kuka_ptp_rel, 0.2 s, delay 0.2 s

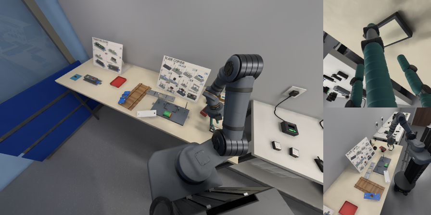R joints 78 -65 32 134 -55 47 -121, 248 -323 68, -37 -37 -85, 60 61 -52, 81. Torso joints 794. Base. Head -13 54. Camera 11 153 759, 58 -14 -80, -23 -97 0

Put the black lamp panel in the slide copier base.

PTP_REL {A1 3.94, A2 -3.89, A3 3.79, A4 -2.12, A5 -1.58, A6 -1.50, A7 2.81}
SET_torso({t1 3.2})
